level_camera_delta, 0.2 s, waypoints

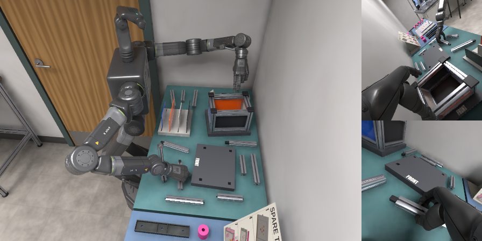R -33 1033 651, 0 97 26, 100 0 0, 20, tips 15 28 124, 24 63 125, 6 63 125, -10 40 64, -21 40 57. L 276 770 1051, 0 100 0, 12 0 99, 96, tips 15 12 123, 23 -106 124, 6 -106 125, -10 -40 66, -21 -39 60. Base. Camera 1904, -2 70 71, 100 3 0

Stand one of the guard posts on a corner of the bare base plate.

R500499500500500500485t502519495i498491497m500492497r500500498l501500498 L500500500500500500500t500500500i500500500r500500500l500500500 B500500500
